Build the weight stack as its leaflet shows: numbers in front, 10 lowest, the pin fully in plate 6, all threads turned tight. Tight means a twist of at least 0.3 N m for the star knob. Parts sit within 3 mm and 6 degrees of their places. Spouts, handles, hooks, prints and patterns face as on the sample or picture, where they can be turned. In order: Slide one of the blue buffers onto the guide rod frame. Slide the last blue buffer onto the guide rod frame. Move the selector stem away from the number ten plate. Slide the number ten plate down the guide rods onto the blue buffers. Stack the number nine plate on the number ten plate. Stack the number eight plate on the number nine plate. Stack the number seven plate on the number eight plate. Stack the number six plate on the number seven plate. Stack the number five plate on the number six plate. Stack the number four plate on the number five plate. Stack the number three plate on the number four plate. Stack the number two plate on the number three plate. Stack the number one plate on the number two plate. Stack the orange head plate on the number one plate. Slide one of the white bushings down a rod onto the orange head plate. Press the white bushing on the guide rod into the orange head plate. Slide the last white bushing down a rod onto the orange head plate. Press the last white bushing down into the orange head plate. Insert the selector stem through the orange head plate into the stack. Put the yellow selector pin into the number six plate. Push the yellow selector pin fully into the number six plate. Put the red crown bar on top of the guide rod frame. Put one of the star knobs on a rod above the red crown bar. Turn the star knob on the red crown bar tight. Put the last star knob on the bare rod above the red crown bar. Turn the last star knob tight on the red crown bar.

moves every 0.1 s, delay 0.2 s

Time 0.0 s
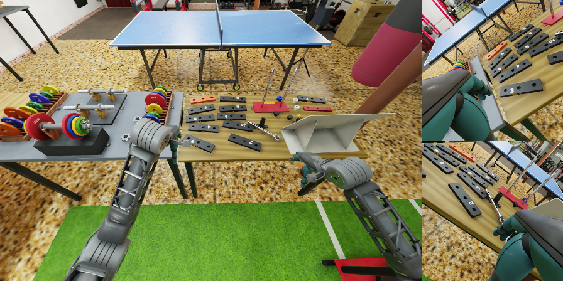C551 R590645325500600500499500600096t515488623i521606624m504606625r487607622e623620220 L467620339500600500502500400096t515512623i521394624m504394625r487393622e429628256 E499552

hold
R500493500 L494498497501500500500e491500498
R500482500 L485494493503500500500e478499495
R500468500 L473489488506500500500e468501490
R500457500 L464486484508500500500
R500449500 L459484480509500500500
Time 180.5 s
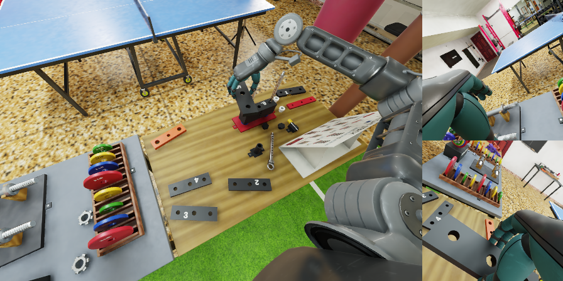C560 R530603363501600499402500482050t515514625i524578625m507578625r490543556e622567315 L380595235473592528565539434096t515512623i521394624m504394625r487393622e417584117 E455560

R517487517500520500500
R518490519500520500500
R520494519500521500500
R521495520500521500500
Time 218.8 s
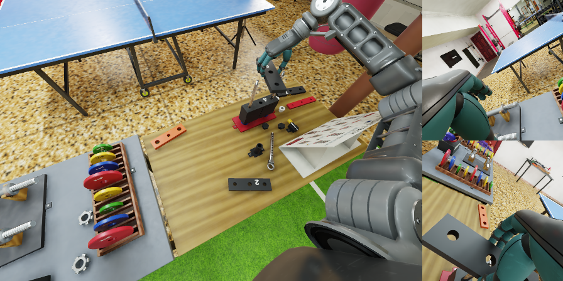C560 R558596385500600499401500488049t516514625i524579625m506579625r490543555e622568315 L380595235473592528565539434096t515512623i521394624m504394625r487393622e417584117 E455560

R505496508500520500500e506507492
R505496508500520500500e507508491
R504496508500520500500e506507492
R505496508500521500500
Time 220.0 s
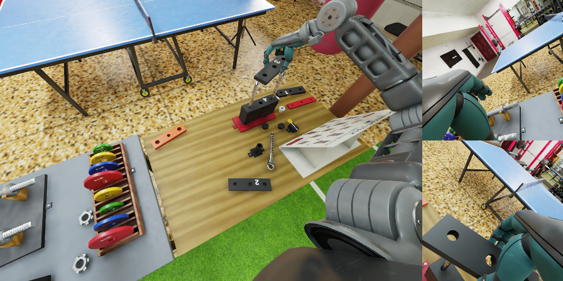C560 R564596393500600500427500568050t515514625i524579625m506579625r490543555e630573306 L380596235473592528565539434096t515512623i521394624m504394625r487393622e417585117 E455560

R504497507500518500500
R503501506501516500500e499503501
R502507504501511500500
R501512502500506500500
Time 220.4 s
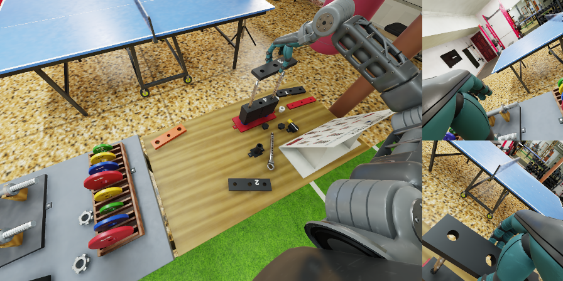C560 R566597396500600500450500587050t515514625i524579625m506579625r490543555e630572306 L380596235473592528565539434096t515512623i521394624m504394625r487393622e417585117 E455560

R501509502
R501502502
hold
hold
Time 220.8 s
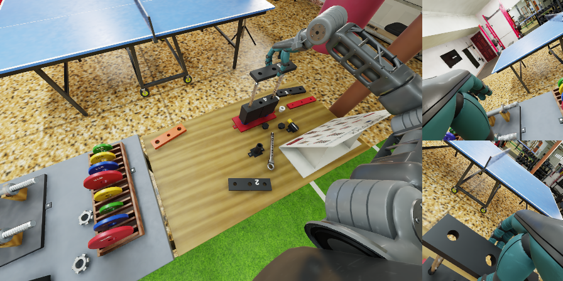C560 R566602397500600500458500591050t516514625i524579625m506579625r490543555e630573305 L380595235473592528565539434096t515512623i521394624m504394625r487393622e417584117 E455560

hold
R500498501
R500500501
R500502501499500500500
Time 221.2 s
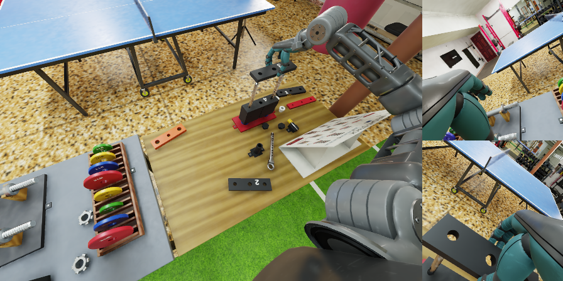C560 R566602397500600500457500590050t516514625i524579625m506579625r490543555e631573305 L380595235473592528565539434096t515512623i521394624m504394625r487393622e417584117 E455560

R500502501
R500502501499500499500
R501502502
R501502502
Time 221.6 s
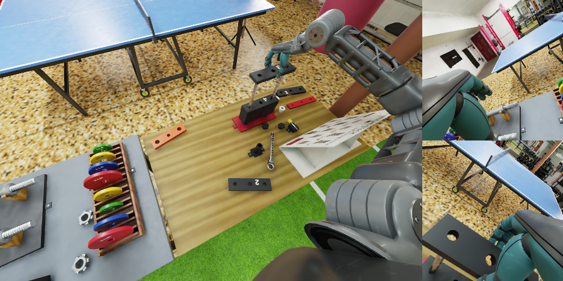C560 R566604397500600499457501590050t516514625i524579625m506579625r490543555e631573305 L380595235473592528565539434096t515512623i521394624m504394625r487393622e417584117 E455560

R500502502
R500502501
R500502501
R501502501499500499500
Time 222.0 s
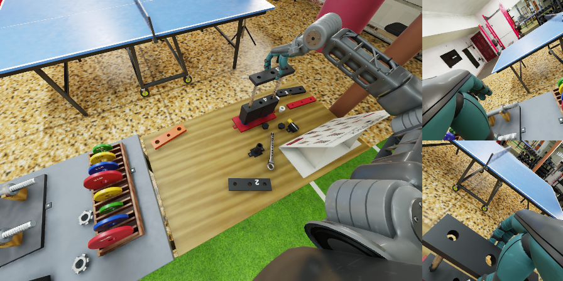C560 R567606397501600499457502590050t516514625i524579625m506579625r490543555e631573305 L380595235473592528565539434096t515512623i521394624m504394625r487393622e417584117 E455560

R500502501
R500502501500500500500
R500502501
R500502501
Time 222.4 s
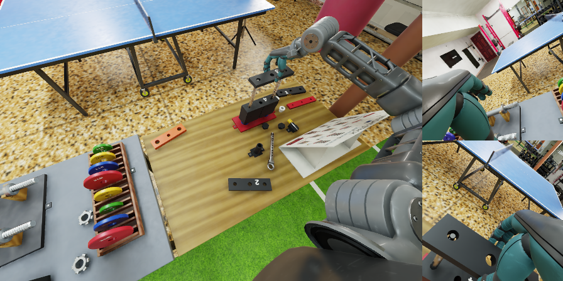C560 R567609397502600498457503590050t516514625i524579625m506579625r490543555e631573305 L380595235473592528565539434096t515512623i521394624m504394625r487393622e417584117 E455560

R500502501
R500502502
R500501502
hold
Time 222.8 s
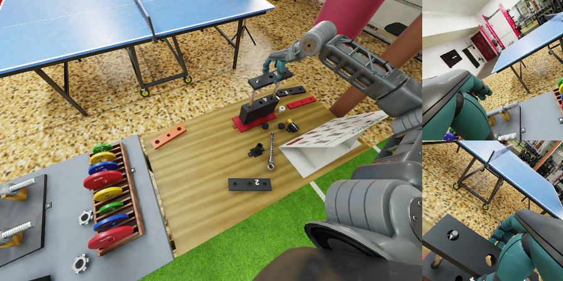C560 R567611397501600498457502590050t516514625i524579625m506579625r490543555e631573305 L380595235473592528565539434096t515512623i521394624m504394625r487393622e417584117 E455560

R500496501
hold
hold
R500506501
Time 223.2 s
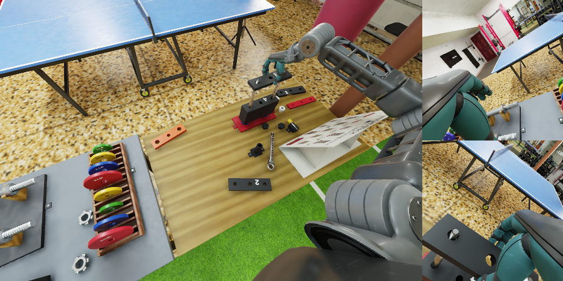C560 R567613397501600498457502590050t516514625i524579625m506579625r490543555e631573305 L380595235473592528565539434096t515512623i521394624m504394625r487393622e417584117 E455560

R500518501
R501533501
R500541501e500503499
R500546501e499502501
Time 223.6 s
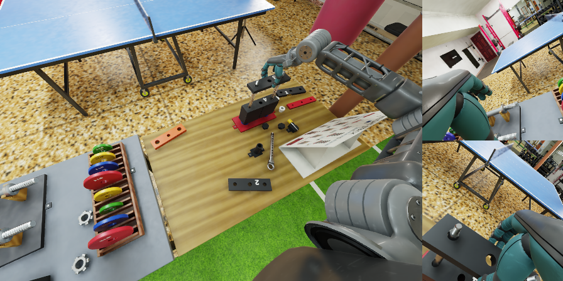C560 R566618397501600498457502590050t515514625i524579625m506579625r490543555e631573304 L380595235473592528565539434096t515512623i521394624m504394625r487393622e417584117 E455560

R500546501e497500504
R501540501500499500500e497500504
R501531501
R500519501
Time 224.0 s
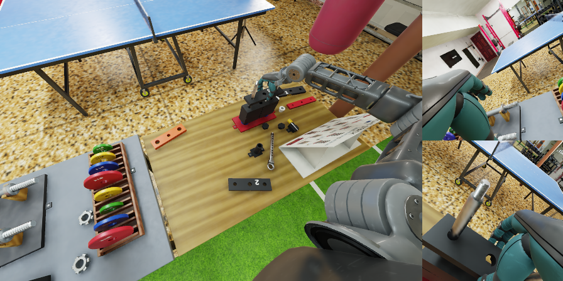C560 R567639397501600498457503590050t515514625i524579625m506579625r490543555e631574305 L380596235473592528565539434096t515512623i521394624m504394625r487393622e417585117 E455560

R500511501
R500506501
R500504501
R500501501
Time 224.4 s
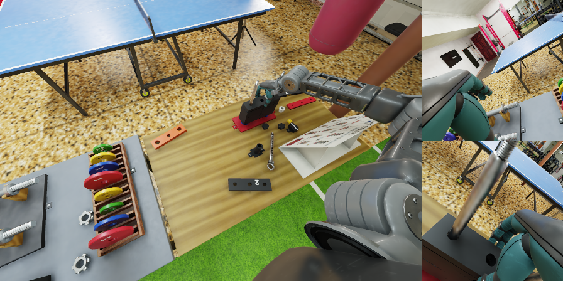C560 R567648397501600498457502590050t516514625i524579625m506579625r490543555e629574307 L380596235473592528565539434096t515512623i521394624m504394625r487393622e417585117 E455560

hold
hold
R500497500500500500500
hold
hold
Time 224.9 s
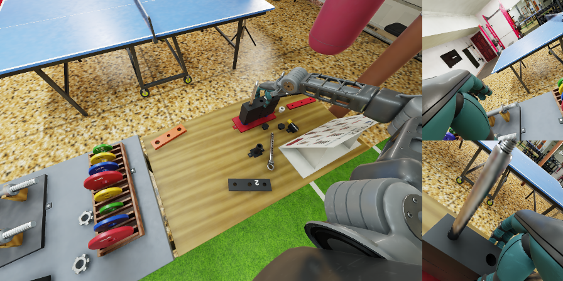C560 R567649397501600498457502590050t516514625i524579625m506579625r490543555e629573307 L380596235473592528565539434096t515512623i521394624m504394625r487393622e417585117 E455560

hold
R500497501
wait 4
R500500501t502524495i498488498m500488497
Rt500501500i500499500m500499500
Rt500498500i500502500m500502500
Rt500497500i501504500m500504500
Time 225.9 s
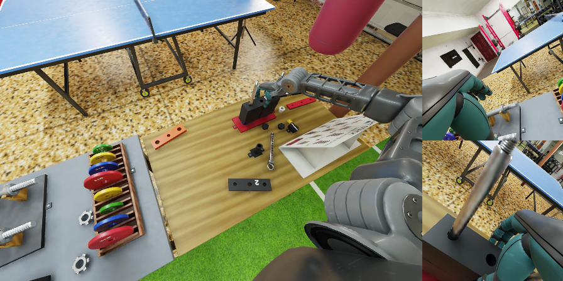C560 R567648397501600498457502590050t516514625i524579625m506579625r490543555e629573307 L380596235473592528565539434096t515512623i521394624m504394625r487393622e417585117 E455560

Rt500492499i500509500m500509500r500499503
Rt500494499m500507500r500499505
Rt500498500i500502500m500502500r500499505
Rt500502500i500498500r500499506
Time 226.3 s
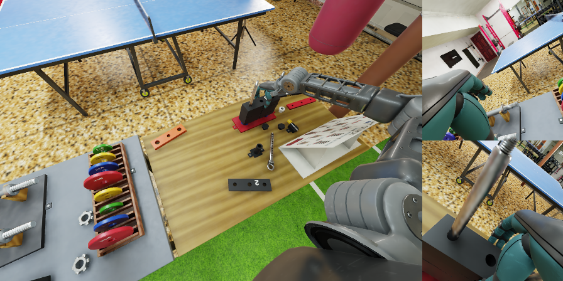C560 R567648397501600498457502590063t516507624i524586625m507585626r490542557e629573307 L380596235473592528565539434096t515512623i521394624m504394625r487393622e417585117 E455560

R500495500t500498500i500503500m500503500r500499505
R500485500r500499504
R500470500r500499503
R500457501
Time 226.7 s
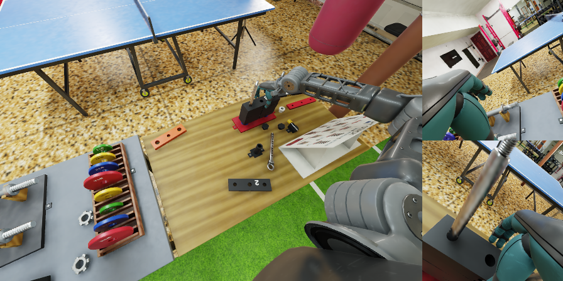C560 R567647397501600498457502590068t516505624i524588626m507588626r490541564e629573307 L380596235473592528565539434096t515512623i521394624m504394625r487393622e417585117 E455560

R500448501r500500501
R500444500e503504495
R500443500
R500442500
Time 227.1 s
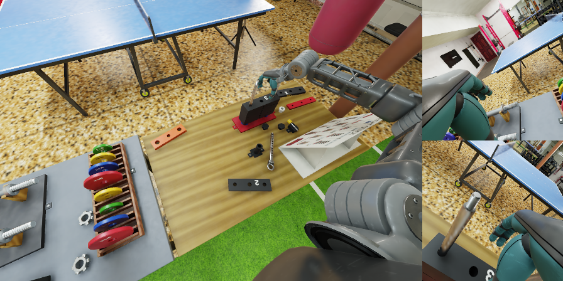C560 R566632398501600499457502590072t515503624i524590625m507590625r490540566e631573304 L380596235473592528565539434096t515512623i521394624m504394625r487393622e417585117 E455560

R500444500
R500446500
R500454500
R500464500
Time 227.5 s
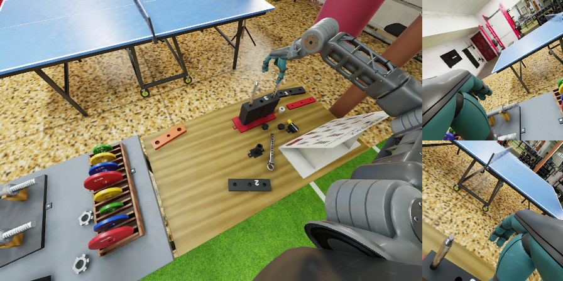C560 R567606397501600499457502590072t515503624i524590625m507590625r490540566e631573305 L380596235473592528565539434096t515512623i521394624m504394625r487393622e417585117 E455560

R500478500
R500490500
R500498500
hold
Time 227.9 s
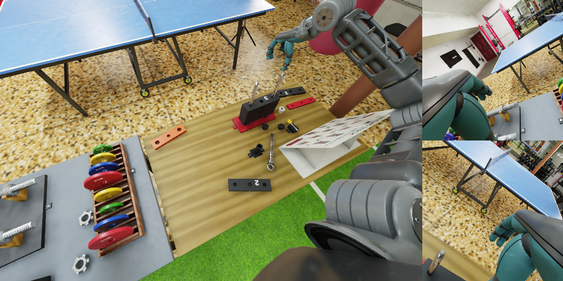C560 R567593397501600498457502590072t515503624i524590625m507590625r490540566e629571307 L380596235473592528565539434096t515512623i521394624m504394625r487393622e417585117 E455560

hold
hold
hold
R500502500
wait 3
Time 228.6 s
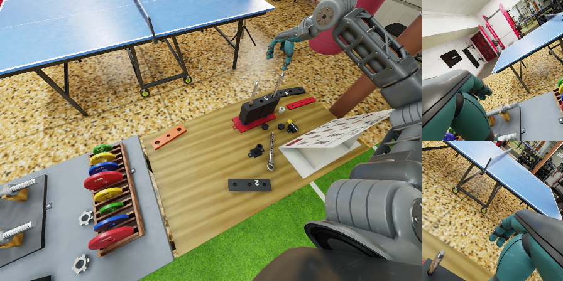C560 R567593398501600498457502590072t515503624i524590625m507590625r490540566e629571307 L380596235473592528565539434096t515512623i521394624m504394625r487393622e417585117 E455560

B499500500
B493503500
B481507500
B466512500
B453516500
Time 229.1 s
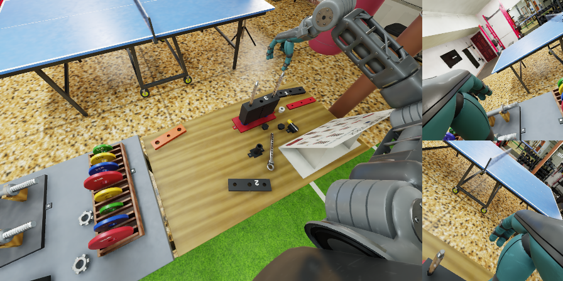C560 R567594398501600498457502590072t515503624i524590625m507590625r490540566e629571307 L380596235473592528565539434096t515512623i521394624m504394625r487393622e417585116 E455560

B444520500
B440521501
B440521501
B444520500
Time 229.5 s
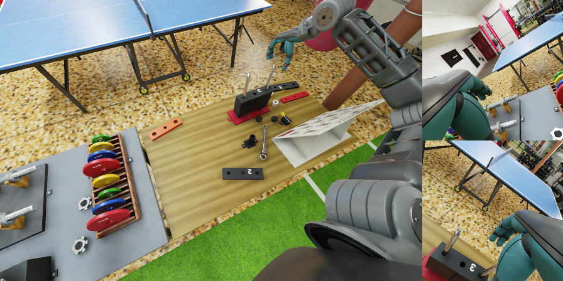C560 R567594398501600498457502590072t515503624i524590625m507590625r490540566e630571304 L380596235473592528565539434096t515512623i521394624m504394625r487393622e419585114 E455560

B451518500
B462513500
B476508500
hold
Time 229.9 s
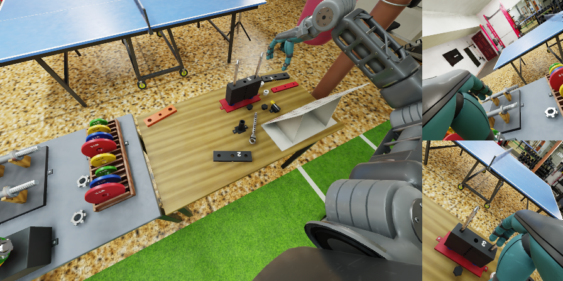C560 R567594397501600498457502590072t515503624i524590625m507590625r490540566e629571308 L380596235473592528565539434096t515512623i521394624m504394625r487393622e417585117 E455560

hold
hold
hold
hold
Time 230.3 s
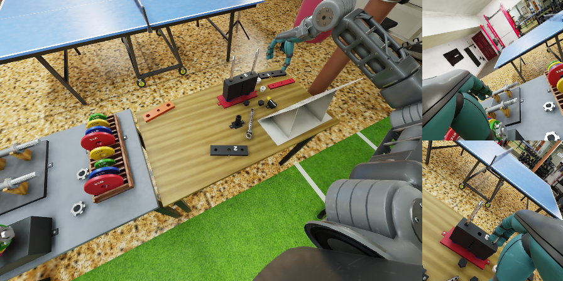C560 R567594397501600498457502590072t515503624i524590625m507590625r490540566e629571308 L380596235473592528565539434096t515512623i521394624m504394625r487393622e417585117 E455560

hold
hold
hold
R499501499
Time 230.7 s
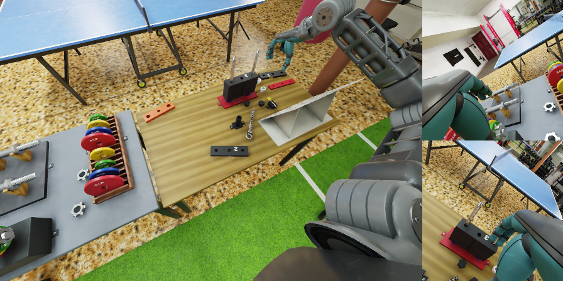C560 R567594397501600498457502590072t515503624i524590625m507590625r490540566e629571307 L380596235473592528565539434096t515512623i521394624m504394625r487393622e417585117 E455560

R495509494500501500500t500497501i500503500m500503500
R490518487500503500500
R485529479500505500500m500503500
R480535473500507500500
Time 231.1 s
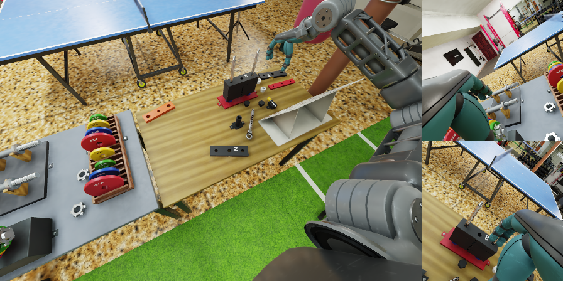C560 R566595397501600498457502590073t515502624i524591625m507591625r490540566e629571307 L380596235473592528565539434096t515512623i521394624m504394625r487393622e417585117 E455560

R478540470500507500500
R477541470500507501500e505504492
R477542470500507501500e503503495
R477541470500508500500e501502499
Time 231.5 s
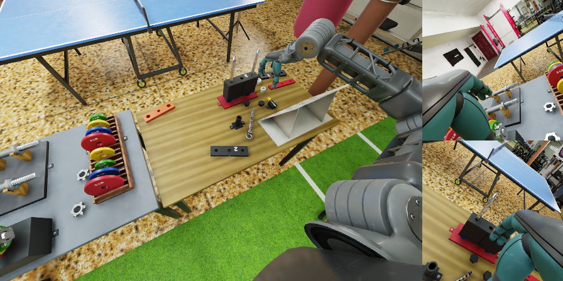C560 R558608387501600498465502594078t515500625i524593625m507593625r490540566e632573303 L380596235473592528565539434096t515512623i521394624m504394625r487393622e417585117 E455560

R477541470500508500500
R476541470500507500500
R477542470500507500500
R477541469501507500500
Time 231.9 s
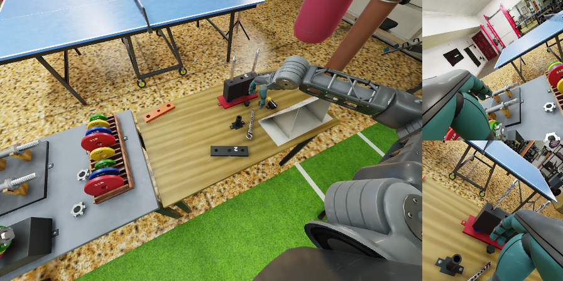C560 R549625375501600499475501597078t515500625i524593625m507593625r490540566e632573302 L380596235473592528565539434096t515512623i521394624m504394625r487393622e417585117 E455560

R477541469501507501500
R476541470500508501500
R477542471500508500500
R477541471500507500500
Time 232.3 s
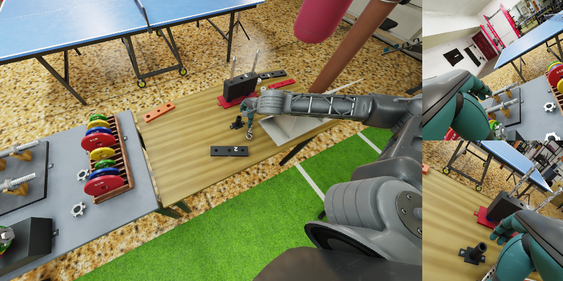C560 R540642362500600500485500599078t515500625i524593625m507593625r490540566e628571309 L380596235473592528565539434096t515512623i521394624m504394625r487393622e417585117 E455560

R478539471500507500500
R479537473500507500500
R483530478500506500500e466509522
R488521484500504501500
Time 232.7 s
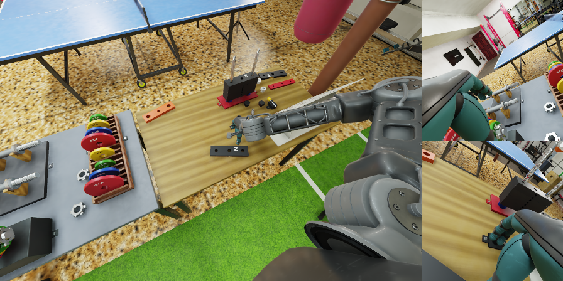C560 R530659350500600500495500600078t515500625i524593625m507593625r490540566e614570322 L380596235473592528565539434096t515512623i521394624m504394625r487393622e417585117 E455560

R495511491
hold
hold
hold
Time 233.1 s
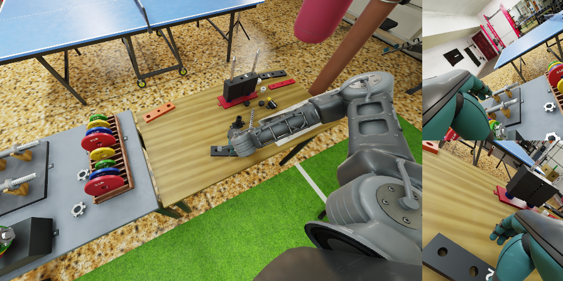C560 R525668343500600500501500600078t515500625i524593625m507593625r490540566e603574329 L380596235473592528565539434096t515512623i521394624m504394625r487393622e417585117 E455560

hold
hold
hold
R499499501
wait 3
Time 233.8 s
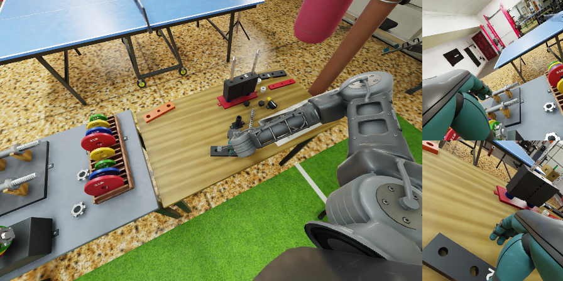C560 R525668343500600500501500600078t515500625i524593625m507593625r490540566e603574329 L380596235473592528565539434096t515512623i521394624m504394625r487393622e417585117 E455560

R500513500t500503500i500497500m500497500
R500525500i500496500m500496500
R500531499500501499500m500496500
R500528499t499502500
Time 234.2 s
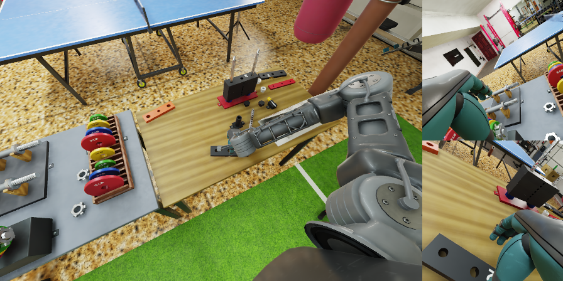C560 R525670343500600500501500600077t515501625i524593625m507593625r490540566e602574329 L380596235473592528565539434096t515512623i521394624m504394625r487393622e417585117 E455560

R500524499t500508500i499495500m500496499r500500499
R501519500t500502500i500499500m500499500r500501500
R500512500t500509500i500495500m500495500r500500499
R500506500t500497499i500502500m500502500r500500501
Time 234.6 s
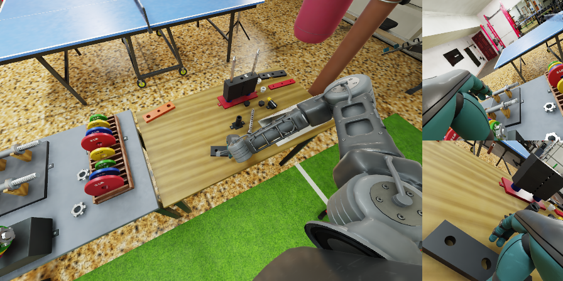C560 R525681343500600500502500600068t515505625i524588625m507588625r490540566e596578331 L380596235473592528565539434096t515512623i521394624m504394625r487393622e417585117 E455560

hold
hold
Rt500505500i500495500m500495500
R500500500i500495500m500495500
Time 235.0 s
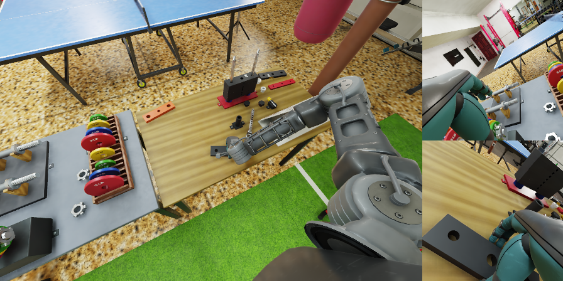C560 R525684343500600500502500600066t515507624i524588625m507588625r490540566e595580332 L380596235473592528565539434096t515512623i521394624m504394625r487393622e417585117 E455560

Ri500495500m500495500
Rt500505500i500495500m500495500
Ri500495500m500495500
Rt500499500i500495500m500495500
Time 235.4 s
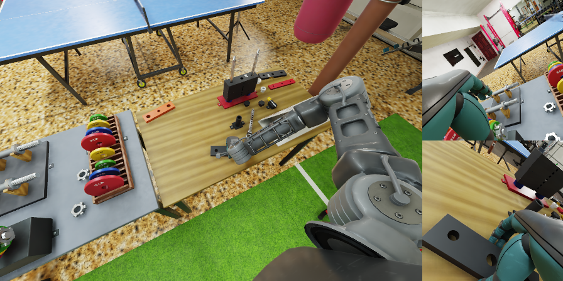C560 R525684343500600500502500600059t515510624i524584625m507584625r490540567e595580332 L380596235473592528565539434096t515512623i521394624m504394625r487393622e417585117 E455560

Rt500501500i500499500m499500500r500500499
Rt501518498i499493499m500493499r500500498
Rt502535492i499485497m500486496r500500497
Rt504545486i498479496m500480494r500500497
Rt504542487i498478496m499479494r500500497
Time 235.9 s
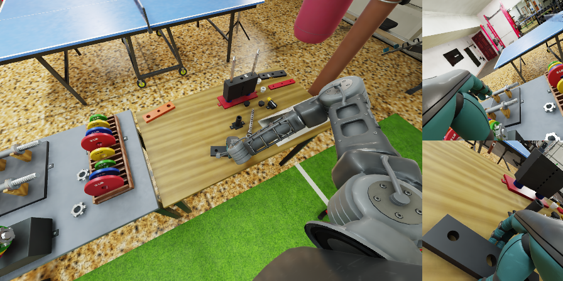C560 R525684343500600500502500600053t515512624i523580625m506580625r490540566e595580332 L380596235473592528565539434096t515512623i521394624m504394625r487393622e417585117 E455560

Rt504544485i498476495m499477493r500500497
Rr500500497
Rr500500497
hold
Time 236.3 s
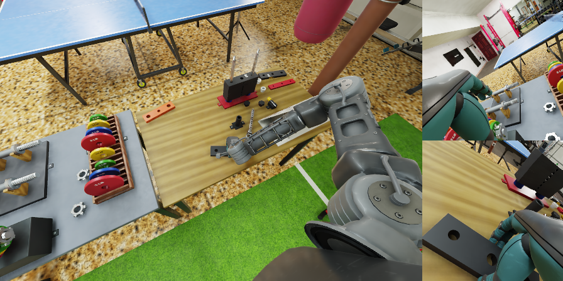C560 R525685343500600500502500600050t515515624i523579625m506579625r490540562e595580332 L380596235473592528565539434096t515512623i521394624m504394625r487393622e417585117 E455560

R500498501r500501497
R500488501
R501476502
R501459509500499501500r500501499
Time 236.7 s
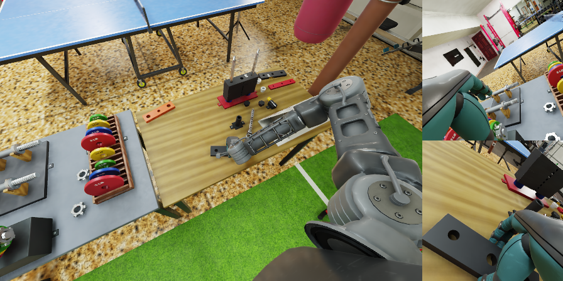C560 R525684343500600500502500600049t515515624i524579625m507579625r490540559e595580332 L380596235473592528565539434096t515512623i521394624m504394625r487393622e417585117 E455560

R502446518500498500500
R504444529500496500500
R506450536500495500500r500501499
R507456540501494500500
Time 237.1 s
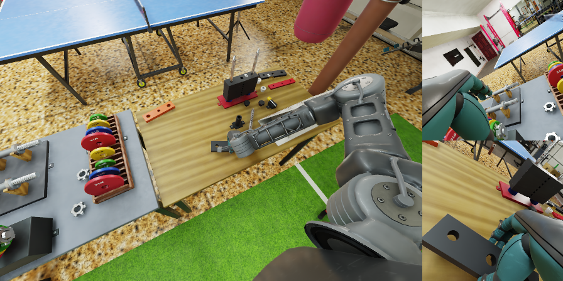C560 R526672346500600499501501600050t516514625i524579625m507579625r490542557e603575329 L380596235473592528565539434096t515512623i521394624m504394625r487393622e417585117 E455560

R507457542501494500500
R508458543500494501500
R508458543500494501500
R508458542501494500500
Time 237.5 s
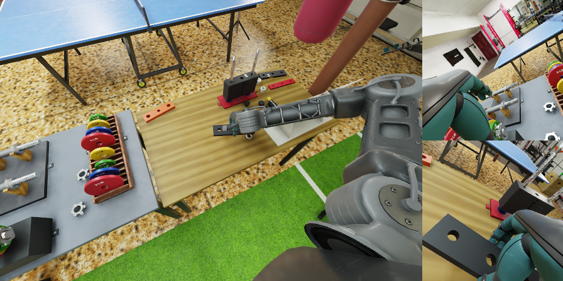C560 R529654361501600500493500600050t516514625i524579625m507579625r490543556e614570322 L380596235473592528565539434096t515512623i521394624m504394625r487393622e417585117 E455560

R508458542501495500500
R508458542500495500500
R508457543500494500500
R508457543501494500500
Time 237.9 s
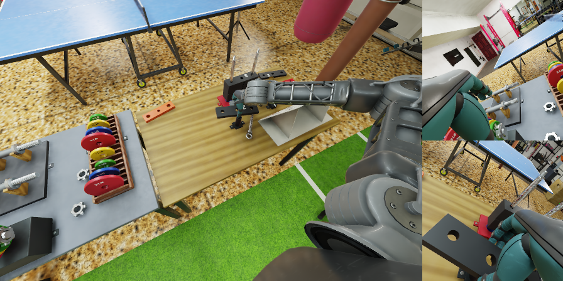C560 R532640376500600500485500599050t516515625i524579625m507579625r490543556e618568319 L380596235473592528565539434096t515512623i521394624m504394625r487393622e417585117 E455560

R508458543501494500500
R508458542500494500500
R508457542500494500500
R508457542501494500500
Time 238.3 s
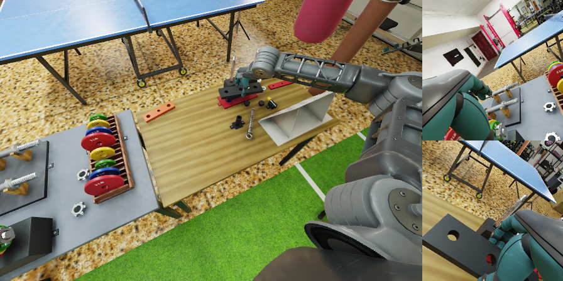C560 R536623395500600500477501597050t516515625i524579625m507579625r490543556e617567320 L380596235473592528565539434096t515512623i521394624m504394625r487393622e417585117 E455560

R508458543501495500500
R508461544501495500500
R509464546501494501500e473486515
R510473550501494500500e467488518
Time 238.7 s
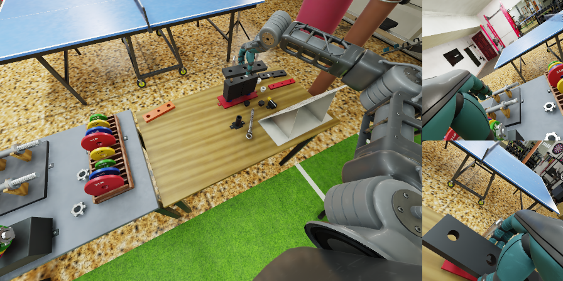C560 R539607411501600499469501595050t516515625i524579625m507579625r490543556e611565324 L380596235473592528565539434096t515512623i521394624m504394625r487393622e417585117 E455560

R511481553501494500500e458489520
R509495547500495500500e456494518
R507502539501496500500e457496515
R505509525e470501510
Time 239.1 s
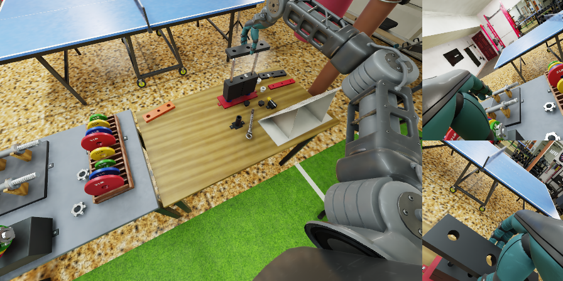C560 R542597428500600500462500593049t516515625i524579625m507579625r490543556e598561332 L380596235473592528565539434096t515512623i521394624m504394625r487393622e417585117 E455560

R503513513e486504504
R502509505e497503501
Re500501500
hold
